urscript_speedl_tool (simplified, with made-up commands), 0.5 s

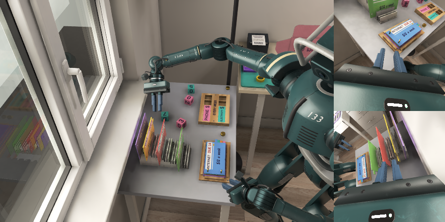R -92 998 1102, -1 63 -77, -94 27 23, 15. L 186 1091 755, -43 57 70, 85 0 52, 25. Base. Camera 1161, -3 68 74, 100 5 0

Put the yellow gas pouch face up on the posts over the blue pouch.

right: speedl(in_tool([0.025, 0.036, 0.004, -0.09, 0.11, -0.34]), a=5)
right: rq_move(220)
left: speedl(in_tool([0.000, 0.000, 0.000, 0.00, 0.00, 0.00]), a=5)
left: rq_move(197)
set_base([0.000, 0.000, 0.000])
